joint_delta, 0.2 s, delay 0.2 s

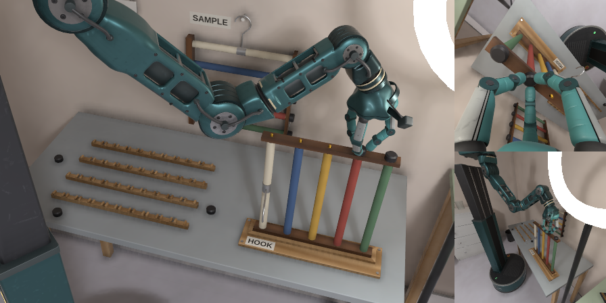R joints 25 37 86 -8 -84 -169, 562 -243 1073, 0 0 -100, -79 61 0, 17, tips 0 -17 152, 14 8 153, -15 9 153. Torso joints 806. Base. Camera -183 -744 1759, 46 61 -64, 80 -59 2

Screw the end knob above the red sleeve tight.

R452553390243394897484t500504497i492496496m508496496
